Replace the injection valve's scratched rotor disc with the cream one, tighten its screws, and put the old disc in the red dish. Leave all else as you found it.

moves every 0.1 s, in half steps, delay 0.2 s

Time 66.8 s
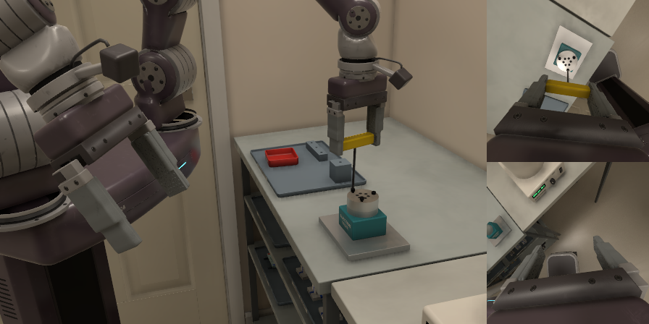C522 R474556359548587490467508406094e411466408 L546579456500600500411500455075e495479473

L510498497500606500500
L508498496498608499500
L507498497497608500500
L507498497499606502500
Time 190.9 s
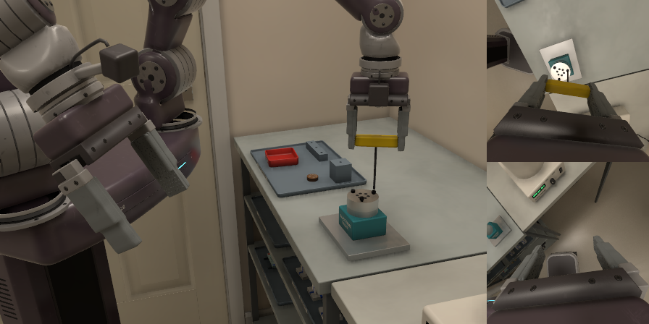C522 R474556359548587490467508406094e411466408 L555579454500600500599500484075e501483472

L494498498500386500500
L497500498501386498500
L497498498503384500500
L498498496502386501500
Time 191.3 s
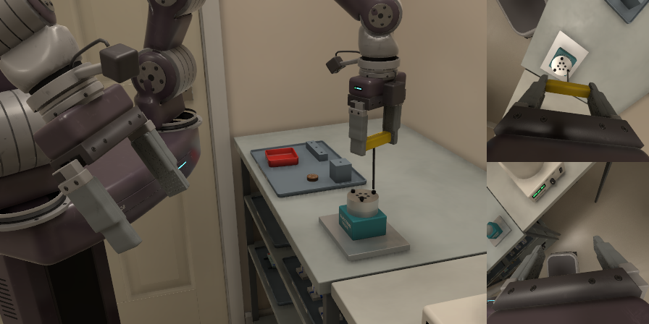C522 R474556359548587490467508406094e411466408 L554579454500600500575500566075e500482472

L500498497500386500500
L500498497500384500500
L500498497500386500500
L501498498501386498500
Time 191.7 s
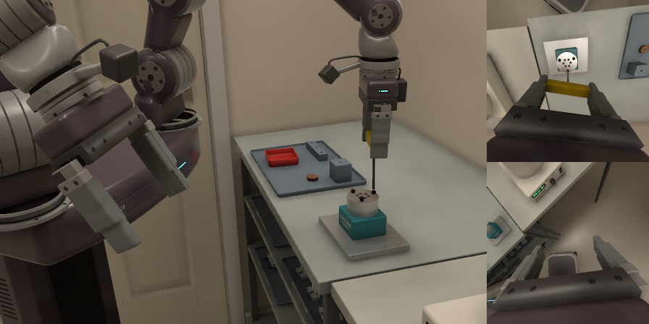C522 R474556359548587490467508406094e411466408 L554579453500600500496500600075e500483471

L501498498501386498500
L501498498500386500500
L503498500500384500500
L503498500503384500500
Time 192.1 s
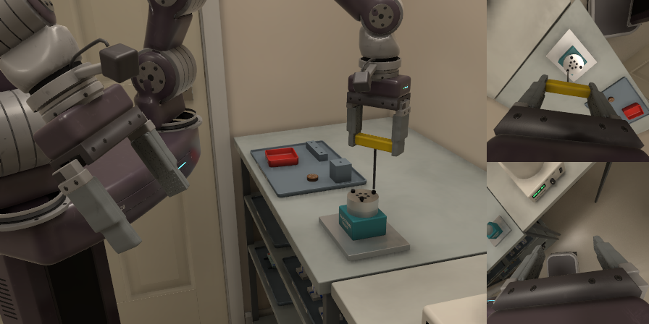C522 R474556359548587490467508406094e411466408 L555579453500600500420500560075e500483471

L502498501503386500500
L502500501500394500500
L500502503500434500500
L499506502
